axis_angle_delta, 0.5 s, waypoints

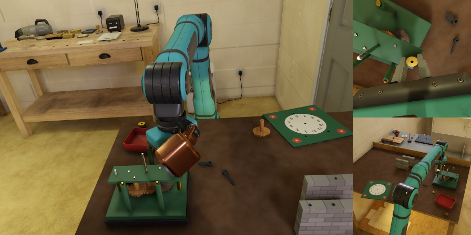R 832 20 1003, 0 0 -100, -70 71 0, 25. Base. Camera 1335 163 1453, -83 -21 -51, -19 98 -10

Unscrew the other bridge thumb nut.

position: 0.0 -0.1 -0.1; rotation: 0.00 0.00 1.00 70.5; gripper: 1.5
